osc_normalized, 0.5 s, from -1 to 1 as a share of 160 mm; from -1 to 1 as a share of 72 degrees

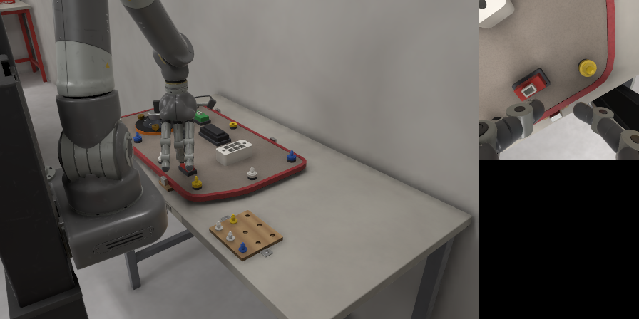R 317 218 975, -4 -7 -100, -47 -88 8, 34, tips 0 -30 176, 30 124 157, 0 27 178, -30 124 157. Base. Camera -52 -757 1516, 43 76 -48, 86 -50 -2

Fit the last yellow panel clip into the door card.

[0.090, -0.718, -0.001, -0.007, 0.005, -0.173, 0.55, 0.000, 0.000, 0.000, 0.000, 0.000, -0.007, 0.000, 0.000, 0.000, 0.000, 0.000, 0.000, 0.000, 0.000, 0.000]
